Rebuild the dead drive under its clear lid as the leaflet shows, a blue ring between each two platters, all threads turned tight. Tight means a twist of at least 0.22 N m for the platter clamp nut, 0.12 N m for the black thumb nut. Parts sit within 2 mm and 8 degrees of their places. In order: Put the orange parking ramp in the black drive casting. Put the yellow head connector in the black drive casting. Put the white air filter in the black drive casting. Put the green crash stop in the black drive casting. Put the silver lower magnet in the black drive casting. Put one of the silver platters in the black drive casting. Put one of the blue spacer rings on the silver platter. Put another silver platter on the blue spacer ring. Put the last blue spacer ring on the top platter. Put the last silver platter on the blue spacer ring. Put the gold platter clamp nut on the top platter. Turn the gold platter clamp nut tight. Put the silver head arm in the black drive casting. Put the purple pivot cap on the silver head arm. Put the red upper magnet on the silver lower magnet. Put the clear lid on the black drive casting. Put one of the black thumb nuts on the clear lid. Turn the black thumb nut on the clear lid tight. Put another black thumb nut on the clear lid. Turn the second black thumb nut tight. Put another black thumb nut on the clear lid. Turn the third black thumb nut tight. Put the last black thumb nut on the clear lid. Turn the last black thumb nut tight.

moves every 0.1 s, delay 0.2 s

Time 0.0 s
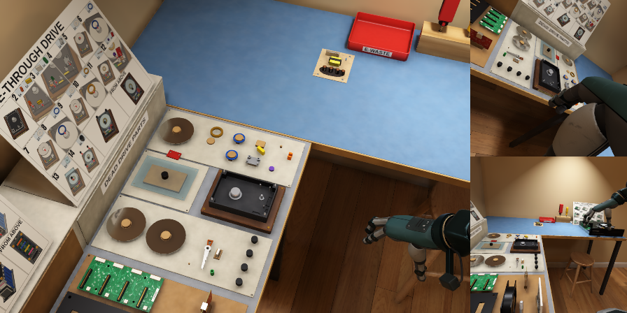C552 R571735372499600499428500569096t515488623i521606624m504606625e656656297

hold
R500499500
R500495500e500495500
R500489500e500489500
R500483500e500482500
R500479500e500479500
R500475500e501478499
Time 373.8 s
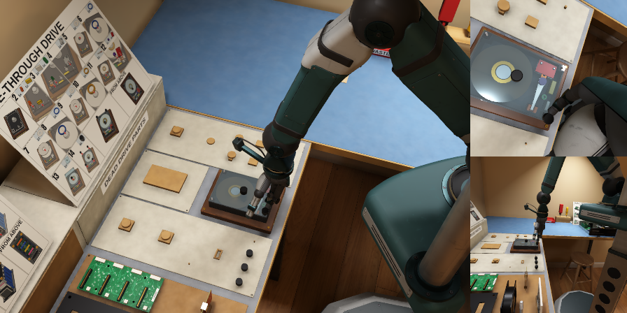C552 R509767420452580464563560548049t515503624i515591625m506544574e550626411

R498499503500556500500
R502499502500537500500
R505500500500512500500
R504500499500481501500
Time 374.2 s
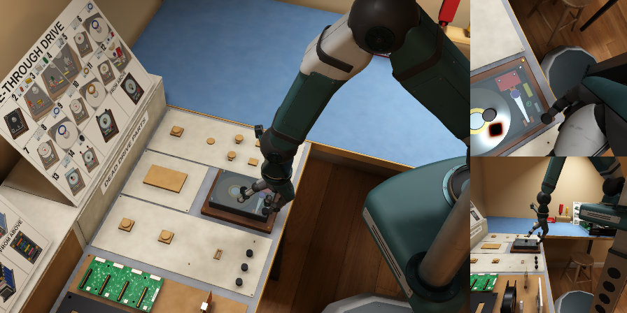C552 R509767423440580504580560494048t515503624i514589626m506544574e549626409

R502500499500456501500
R500500499500443500500i501497500
R500500499500440500500i501498500
R500500499500441500500i502500500
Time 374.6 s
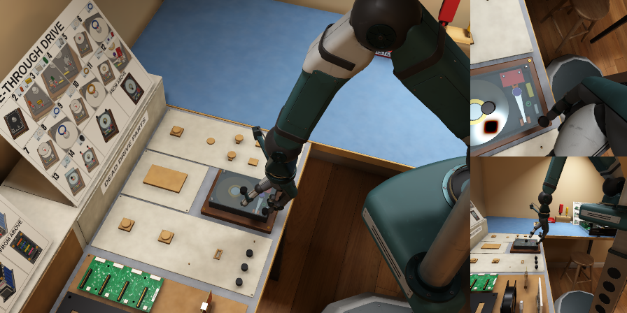C552 R511768422445580475573560532045t515503624i514584626m506544574e550626411

R501500499500441500500i502501500
R501500499500440500500
R501500499500440501500i501502500
R501500500500440501500i500502500
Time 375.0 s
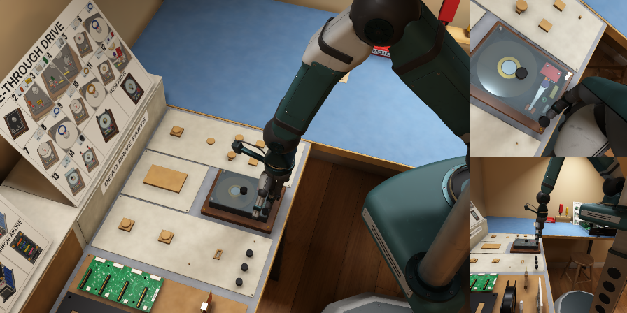C552 R512768420482580443525560576047t515503624i516586626m506544574e550627414

R502500500500441500500i500503500
R502500500500440500500i499503500
R502500500500440500500
R501500501500440500500
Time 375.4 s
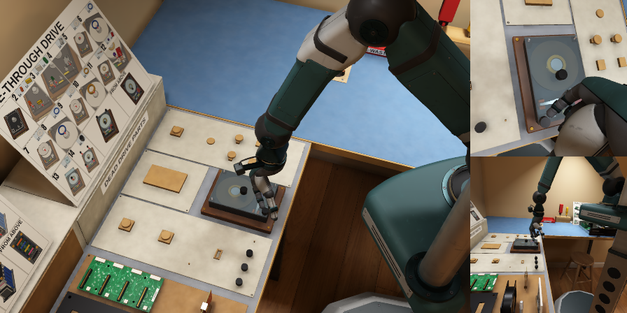C552 R515768420531580448459560569048t515503624i516589626m506544574e549629415

R502500502500441500500
R501499502500441500500
R501499501500440500500
R500500501500441500500
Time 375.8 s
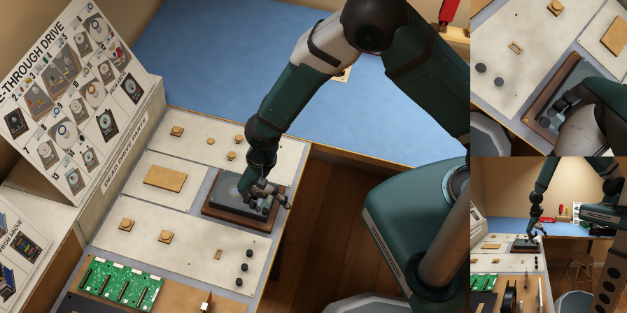C552 R516768422559580489421560515048t515503624i515590626m506544574e547630414

R500500502500441500500
R499500502500441500500
R499500502500440500500
R499500501500441500500
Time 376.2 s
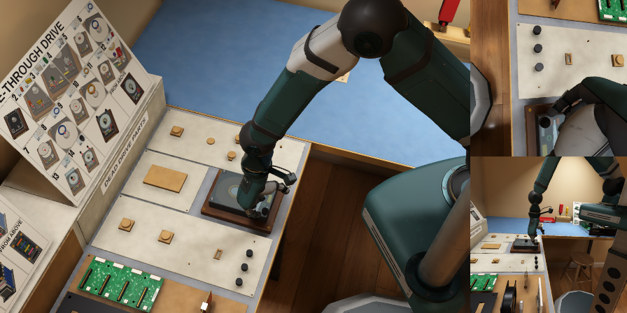C552 R516768425547580537437560451049t515503624i515590626m506544574e546630410

R499500501500440500500
R499500500500440500500
R499500500500441500500
R499499500500441500500
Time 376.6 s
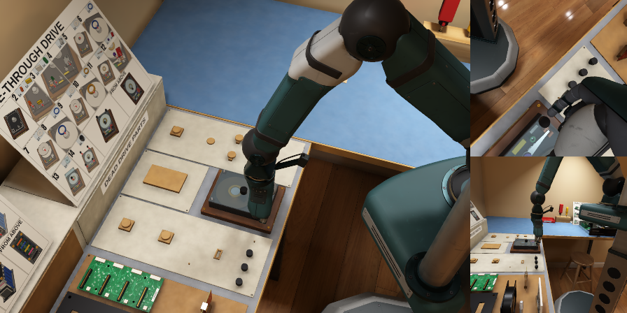C552 R513768426504580560495560420049t515503624i515590626m506544574e546629408

R499500500500440500500
R499500499500440499500
R499500499500444500500
R498499499500464500500
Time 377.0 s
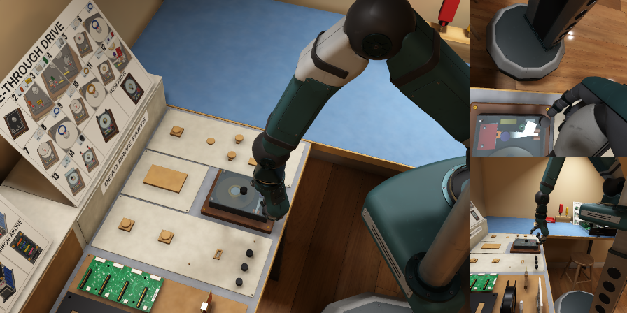C552 R511768425458580543556560443049t515503624i515590626m506544574e548627408

R500500499500486500500
R500500500
R500500500500500500500
R499500501
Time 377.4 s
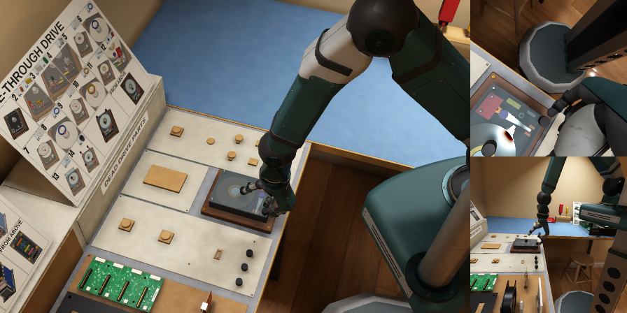C552 R510768424446580527571560464049t515503624i515590626m506544574e548627408

R496500502
R494500504500505500500
R496500505500524500500
R500500506500545500500
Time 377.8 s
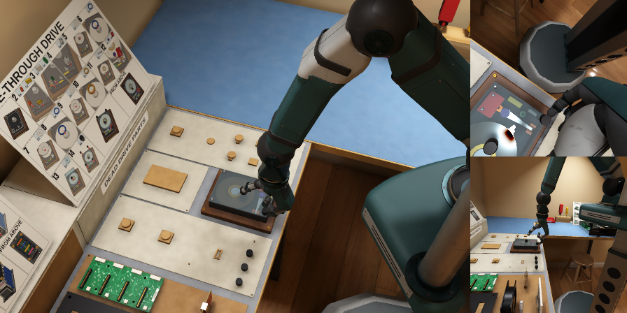C552 R509768425447580528571560462049t515503624i515591626m506544574e548627408

R502500505500557500500i500498500
R503500504500560500500i500497500
R504500502501560501500i500496500
R505501502501561501500i499495500
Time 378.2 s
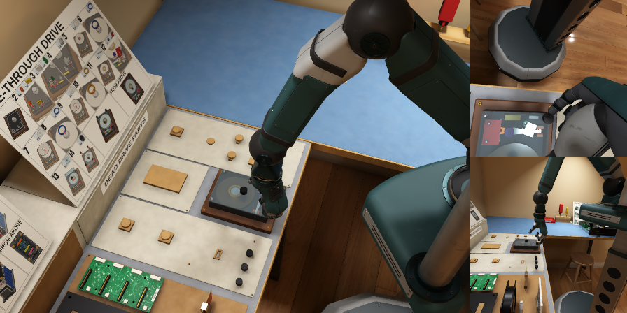C552 R512767428479580556530560426050t515503624i516594625m506544574e547628408

R505500501500560501500i499494500
R505500499500561500500
R505500498500560500500
R504500497500560501500i499493501
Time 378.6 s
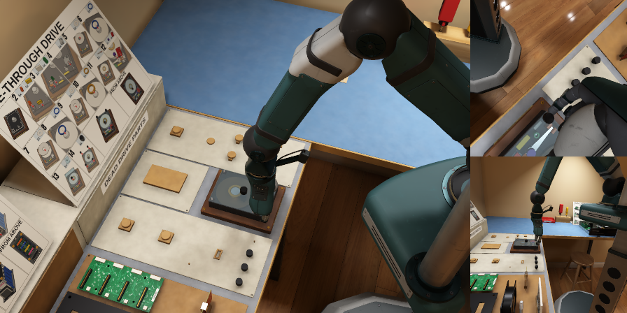C552 R516768427528580553464560429050t515503624i516593625m506544574e546629410

R504500497500561501500
R503500496500561500500i499493501
R502500495500561500500i499492501
R502500495500561500500
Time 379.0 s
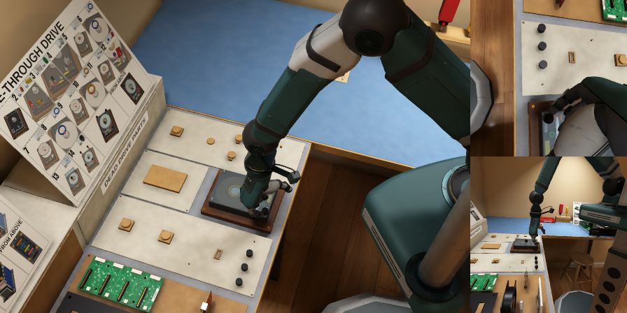C552 R518767424558580515423560480050t515503624i516593625m506544574e547630412

R501500495500560500500i499492500
R500500494500560500500
R499500494500560500500i499491500
R498500495500561500500i499492500
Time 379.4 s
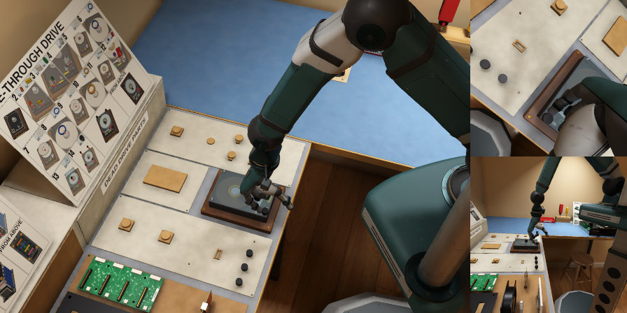C552 R517768420550580467433560544049t515503624i515591625m506544574e548629414

R498500496500561500500i499491501
R497500497500560499500
R497500498499560499500
R497500499500561499500i499490500
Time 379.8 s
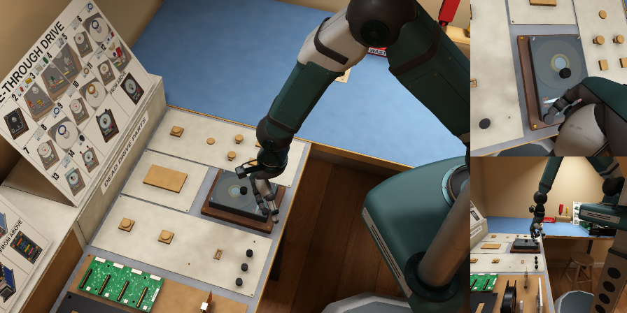C552 R513768418508580441489560579049t515503624i515592625m506544574e550627414

R496500500500561500500
R496500500500560500500
R497500501500560499500i499490501
R496500503500560499500i499489501
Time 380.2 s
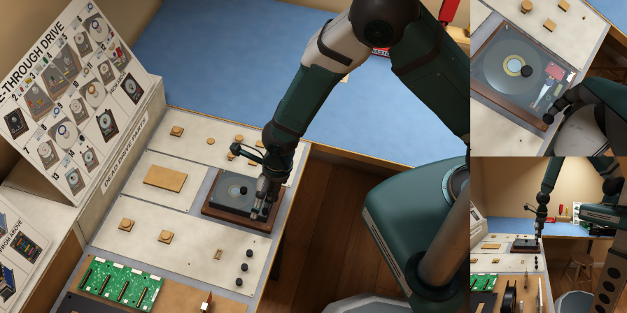C552 R510767420460580454552560561050t515503624i515592625m506544574e550626412

R496500504500560500500
R498500504500557500500i500489500
R502500502500537500500
R505500500500512500500i501489500
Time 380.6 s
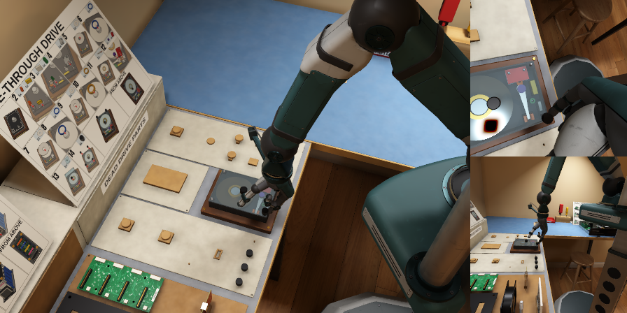C552 R509768423440580498580560503049t515503624i514591625m506544574e549627410

R504500499500480501500
R502500499500456501500i501494501
R501500499500443500500i501497501
R500500499500441500500i501499501
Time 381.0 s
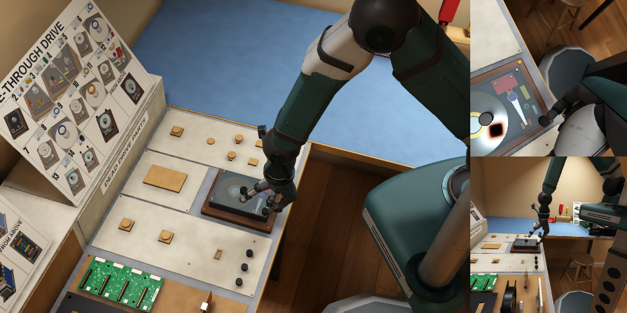C552 R510768422441580488578560516046t515503624i514584625m506544574e550626410

R500500499500440500500i501500500
R501500499500440500500i501501500
R501500499500440500500i501501500
R501500499500440500500i501502500
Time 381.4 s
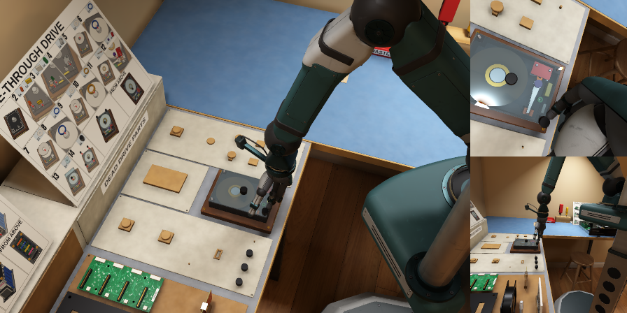C552 R512768420470580448540560569046t515503624i515585626m506544574e550627414

R502500499500440501500i500502500
R502500500500441500500i500503499
R502500501500441500500
R501500501500440500500i500502500
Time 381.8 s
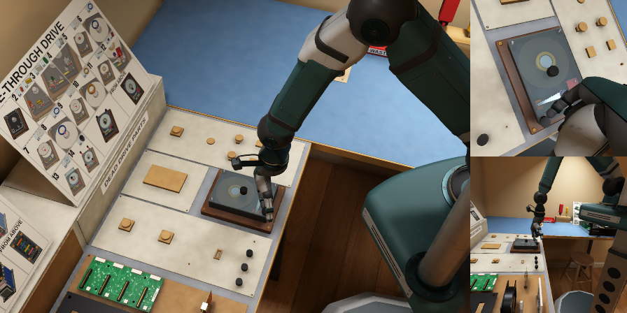C552 R514768420519580443474560576048t515503624i516588626m506544574e549628415

R501500501500440500500
R502500501500441500500
R501500501500441500500
R501500501500440500500
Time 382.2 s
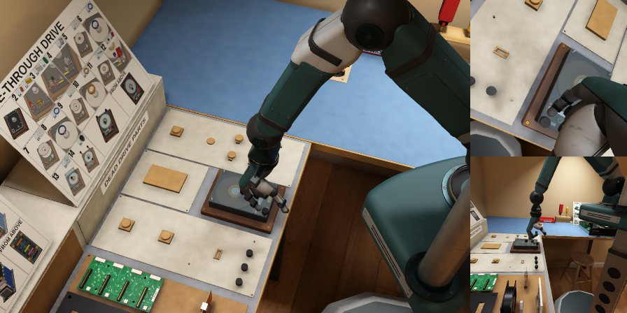C552 R516768422555580477426560531049t515503624i515590626m506544574e547630414

R500499502500440500500
R500499502500441500500
R500500502500441500500
R500500501500441500500
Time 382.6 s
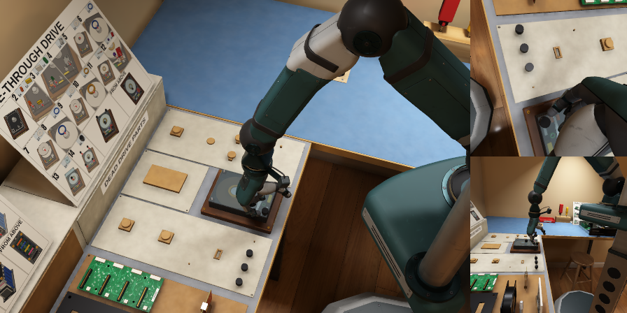C552 R516768424554580526428560465049t515503624i515590626m506544574e546630411

R499500501500440500500
R498500501500440500500
R498500501500440500500
R499500500500441500500
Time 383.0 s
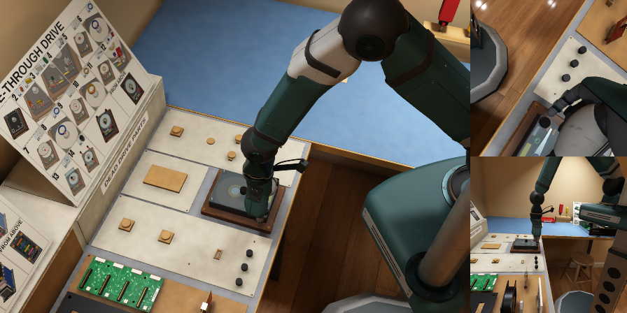C552 R514768426516580558478560423049t515503624i515590626m506544574e546629408

R499500499500441500500
R499500499500441500500
R499500499500441500500
R499499500500444500500
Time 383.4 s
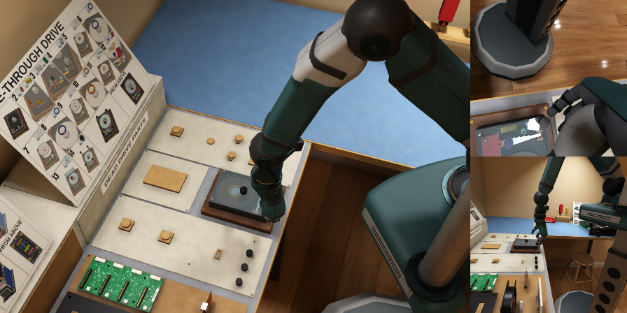C552 R512768425467580551543560433049t515503624i515590626m506544574e547628407

R499499500500463500500
hold
hold
hold
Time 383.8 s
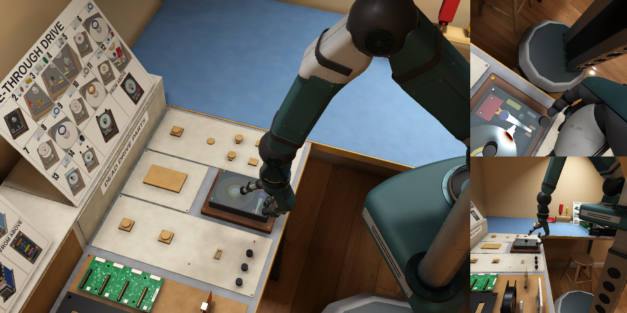C552 R511768424446580527571560464049t515503624i515590626m506544574e548627408

R496500502
R493500504500504500500
R495500505500524500500
R500500505500545500500
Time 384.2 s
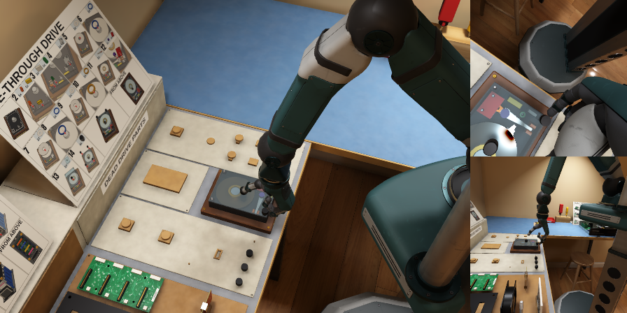C552 R509768425447580528571560462049t515503624i515591626m506544574e548627408

R502500505500557500500
R504500504500560500500i499497500
R504500503500561501500i499496500
R505501502500561501500
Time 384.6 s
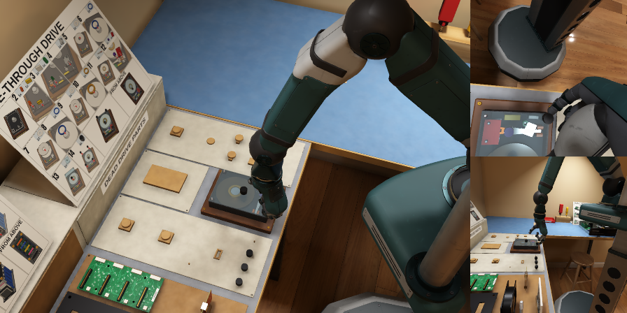C552 R512768428479580556530560426050t515503624i516593625m506544574e547628408

R505500500500560501500i498495500
R505500499500560500500i498494500
R504500498500560500500i498494500
R504500498500561501500i499493500
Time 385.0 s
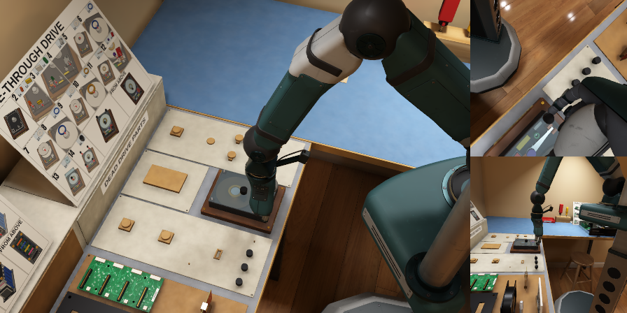C552 R516768427528580554464560429050t515503624i515593625m506544574e546629410

R504500497500561501500
R504500496500561500500i500493501
R502500495500561500500i500492501
R502500494500560500500
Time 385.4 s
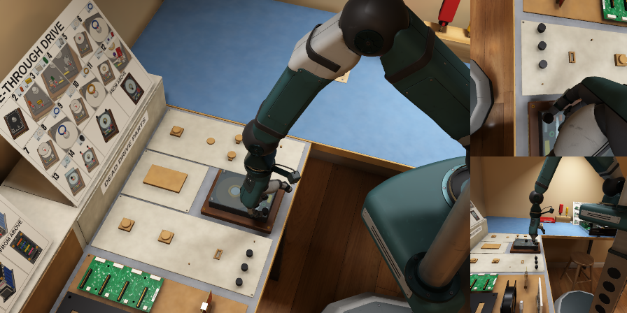C552 R518768424558580515423560480050t515503624i515593625m506544574e547630413

R501500494500560500500i500491501
R500500494500561500500
R499500495500560500500i499491501
R498500495500560500500
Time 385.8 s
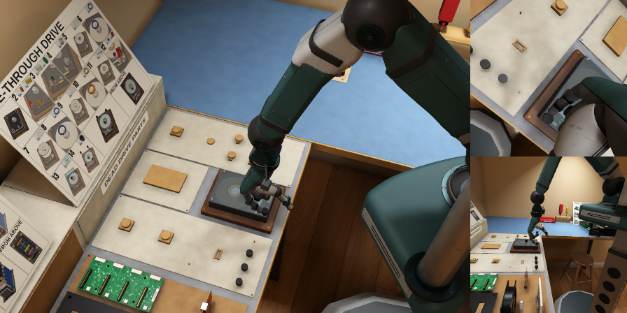C552 R517768420550580467433560545049t515503624i515592625m506544574e548629414

R497500496500561499500
R497500497499560499500i500491501
R497500498500561499500
R497500498500560500500
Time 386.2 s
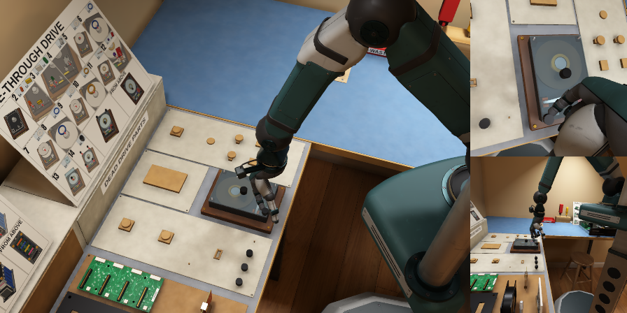C552 R513768418508580440489560579049t515503624i515592625m506544574e550628414

R496500499500560500500i500490500
R496501500500561499500
R496501502500561499500i500489500
R496500503500560500500i499488500
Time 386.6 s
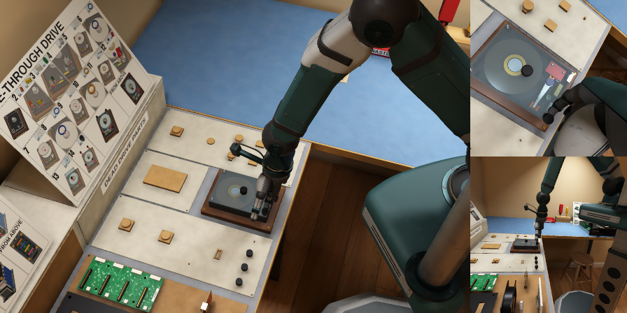C552 R510768419460580454552560561050t515503624i515592625m506544574e550627412

R497500504500560500500
R498500503500557500500
R501500502500538500500
R505499500500512500500
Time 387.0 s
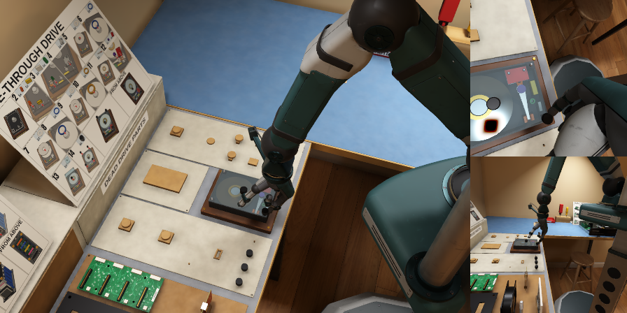C552 R509768423440580498580560503049t515503624i515590625m506544574e549627410

R505499499500480500500i500491501
R502500499500456501500
R500500499500443501500i501497501
R500500499500441500500i501499500
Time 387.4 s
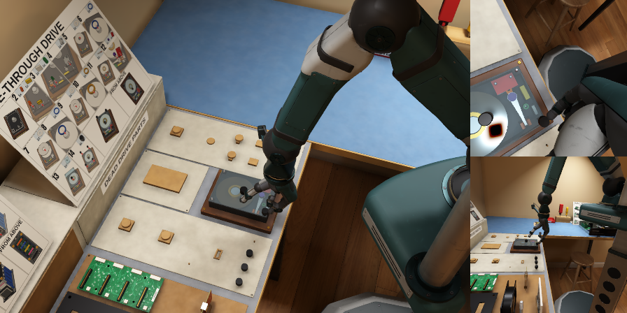C552 R510768422441580487578560517045t515503624i514584626m506544574e550626410

R500500499500440500500i502501500
R500501499500440500500i502501500
R501500499500440500500i501502500
R502500499500441500500i501502500
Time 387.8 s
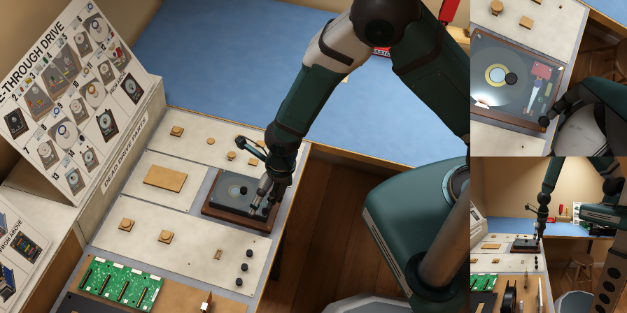C552 R512768420470580448540560569046t515503624i515586626m506544574e550627414

R502500500500440501500i500502500
R502500500500440501500i500503500
R502500500500440500500
R501500500500441500500
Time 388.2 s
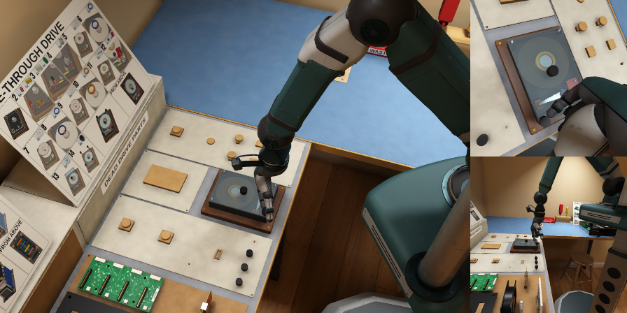C552 R514768420519580443474560576048t515503624i516588626m506544574e549628415

R501499501500441500500
R501499502500440500500
R501500502500440500500
R501500502500440500500
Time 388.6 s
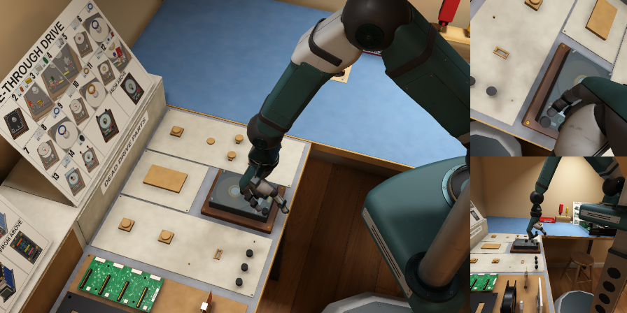C552 R516768422555580477426560531048t515503624i516590626m506544574e548630414

R500500501500441500500
R500500502500441500500
R500500501500440500500
R500500502500441500500
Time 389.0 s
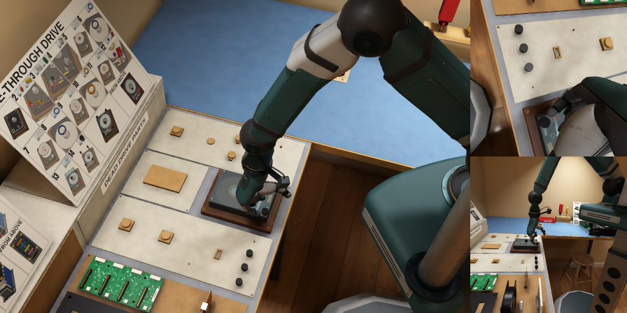C552 R516768424554580526428560465048t515503624i516590626m506544574e546630411

R499500501500441500500
R499500501500441500500
R498500500500440500500
R498499500500440499500
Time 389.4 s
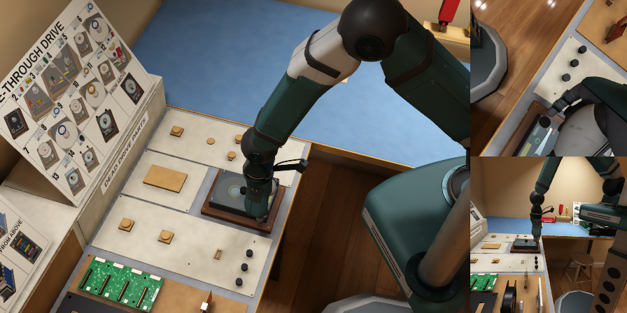C552 R514768426516580558478560423048t515503624i516590626m506544574e546629408

R499499500500441500500
R499500500500441500500
R499500499500440500500
R499500499500444500500
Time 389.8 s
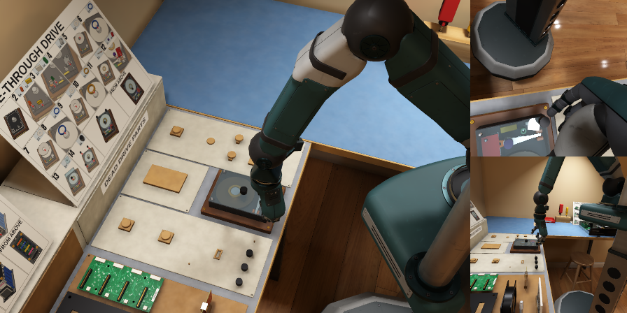C552 R512768426468580551542560432048t515503624i516590626m506544574e547628407

R499500499500464500500
R500500500500486500500
R500500500500497500500
hold
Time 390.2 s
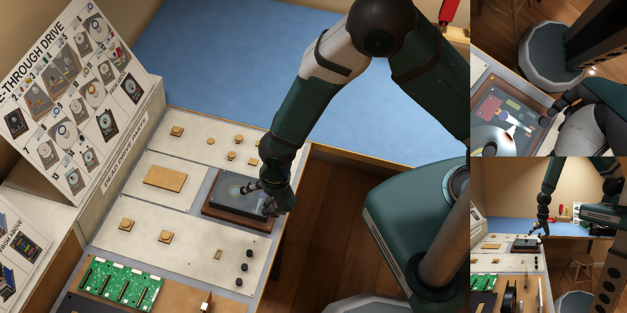C552 R510768424446580527571560464048t515503624i516590626m506544574e548627408

R500500500
hold
R496500502500501500500
R493500504500505500500
R496500505500524500500
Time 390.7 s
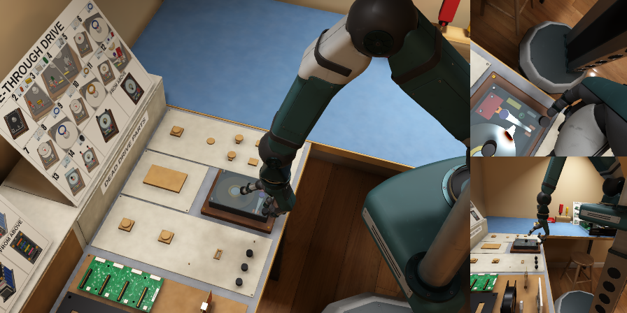C552 R510768424446580527571560464048t515503624i516590626m506544574e548627408

R500499506500545500500
R502500505500557500500i499498500
R503501504500560500500i499497500
R504501502500560501500i499496500
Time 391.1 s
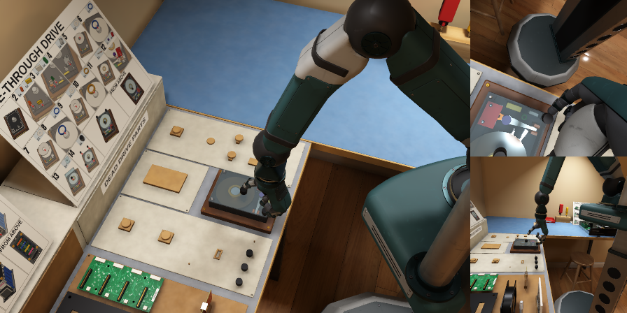C552 R510768427462580547551560438050t515503624i516593625m506544574e547628408

R505500502501560501500i499495500
R505500501500560501500i499495500
R505500500500560500500i499494500
R505500498500561500500
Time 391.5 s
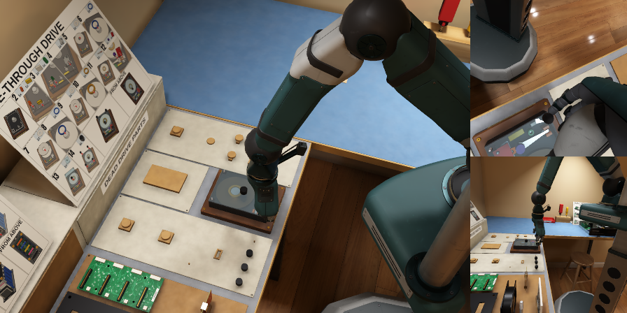C552 R514768428509580559488560421050t515503624i516593625m506544574e546629410

R504500497500561501500i499493501
R504500496500560501500i499493501
R504500496500560500500i499492501
R503500495500560500500
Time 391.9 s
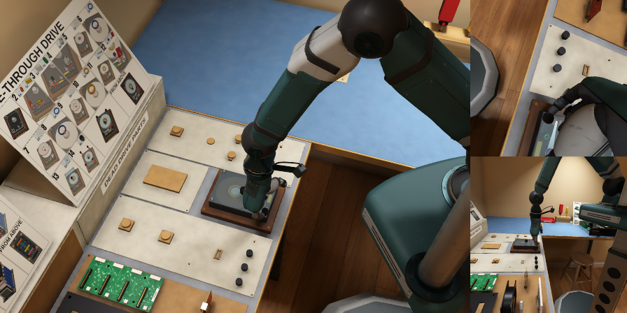C552 R518768426551580532433560457050t515503624i515593625m506544574e547630412

R502500495500561500500i499491501
R501500494500561500500
R500500494500560500500i499491501
R499500495500560500500i499491500
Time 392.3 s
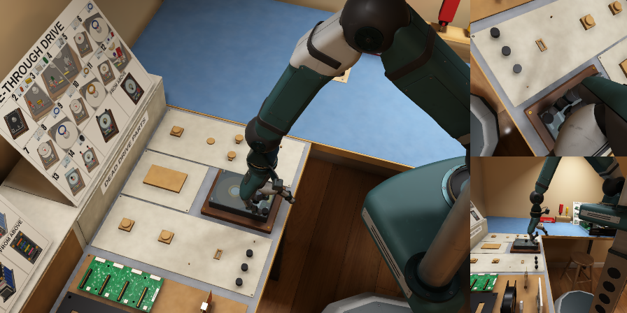C552 R518768422558580484423560522050t515503624i515592625m506544574e548629414

R498500495500561500500i500490500
R497500496500560499500
R497500496499560499500
R497500498500560499500
